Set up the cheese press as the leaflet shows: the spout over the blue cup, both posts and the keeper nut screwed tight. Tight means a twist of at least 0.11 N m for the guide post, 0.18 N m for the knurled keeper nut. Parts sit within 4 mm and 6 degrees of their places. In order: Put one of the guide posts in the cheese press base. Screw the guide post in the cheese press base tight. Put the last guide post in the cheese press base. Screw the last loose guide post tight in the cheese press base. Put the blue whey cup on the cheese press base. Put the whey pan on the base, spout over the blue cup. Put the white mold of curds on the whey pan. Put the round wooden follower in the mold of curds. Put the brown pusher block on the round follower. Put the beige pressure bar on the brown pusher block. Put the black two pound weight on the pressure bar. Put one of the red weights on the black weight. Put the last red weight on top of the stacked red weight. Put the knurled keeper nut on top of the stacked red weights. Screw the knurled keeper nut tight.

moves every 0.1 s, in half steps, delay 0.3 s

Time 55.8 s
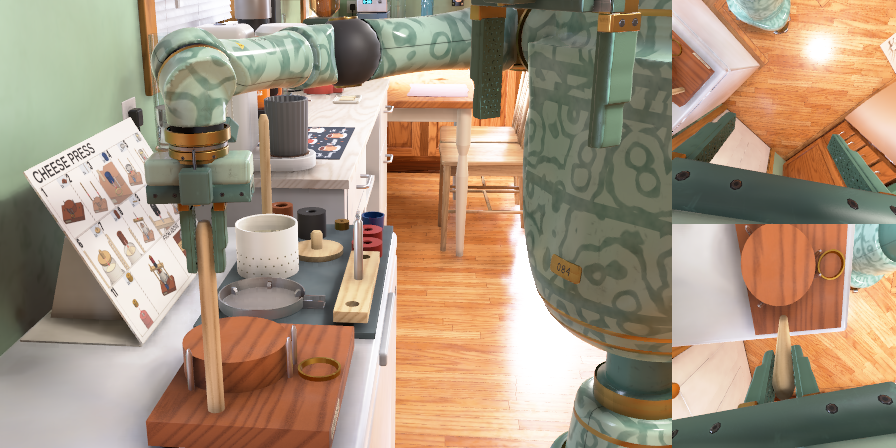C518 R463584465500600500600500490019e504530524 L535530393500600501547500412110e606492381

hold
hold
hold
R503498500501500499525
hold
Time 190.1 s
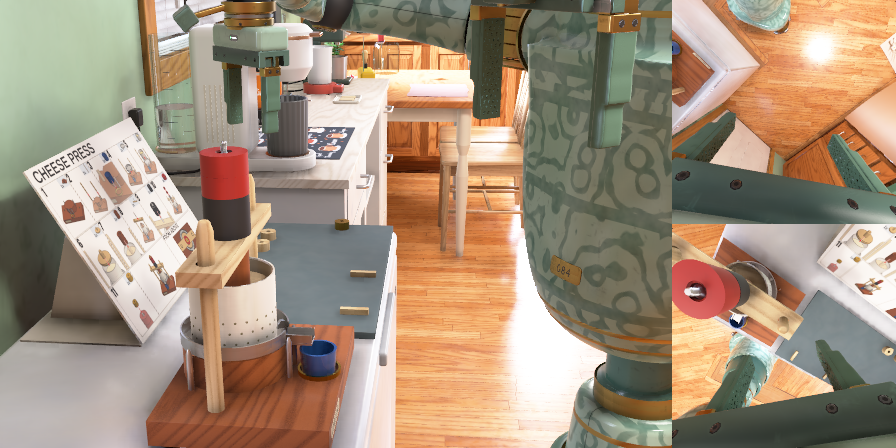C518 R473556521499600500437499578074e499516583 L535530393500600501547500412110e606492381

R524554602501492499500
R525554601501492499500
R525552601501492499500
R524552602501492499500
R522552601500492500500
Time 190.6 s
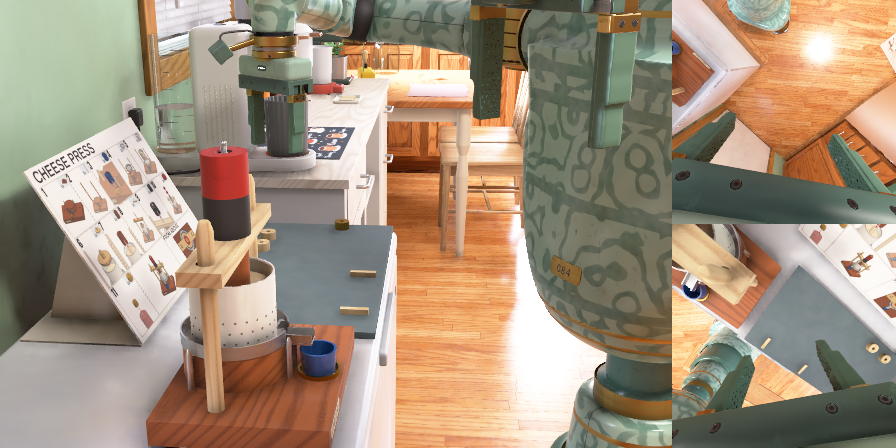C518 R480569548499600500430500571074e512523609 L535530393500600501547500412110e606492381

R524552599500492500500
R524552599501492499500
R524552599501492499500
R524552599500492500500
R524550599500492500500
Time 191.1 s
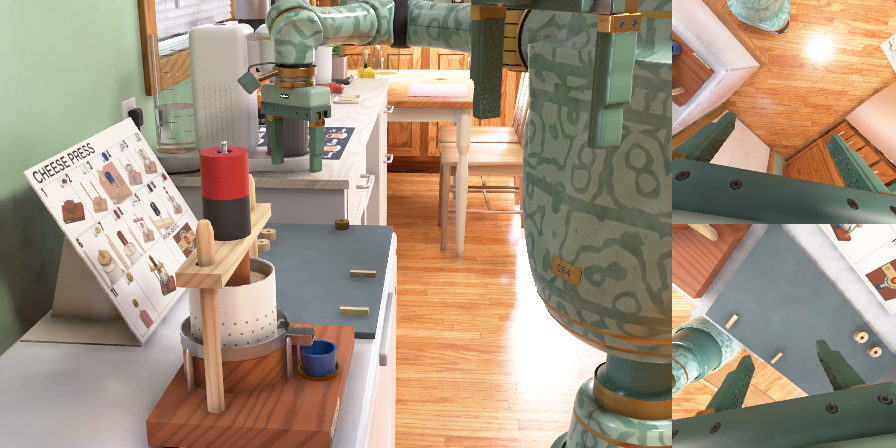C518 R486583574500600500424500565074e532528627 L535530393500600501547500412110e606492381

R524550599500492500500
R522550601501492501500
R524552599503492500500
R524552599501492499500e546498511
R524552599500492500500
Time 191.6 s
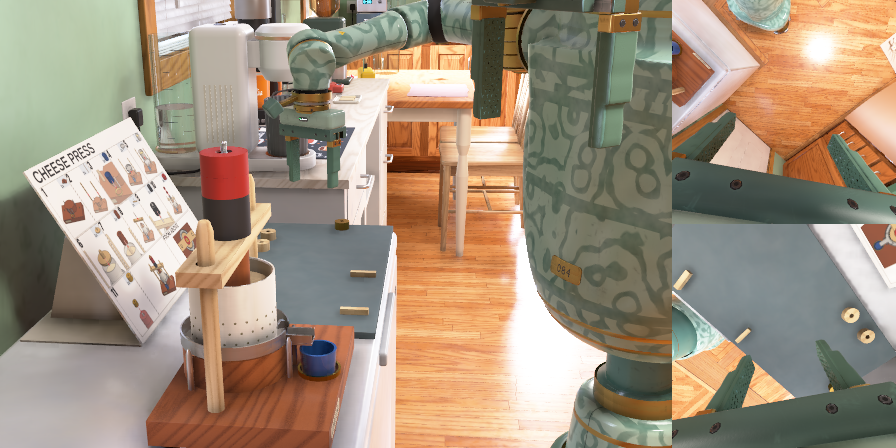C518 R492597600500600499419501559074e551527636 L535530393500600501547500412110e606492381

R522550598500492500500
R524550599500492500500
R522550598500492500500
R521550597501492501500e507512502
R521548594501492501500
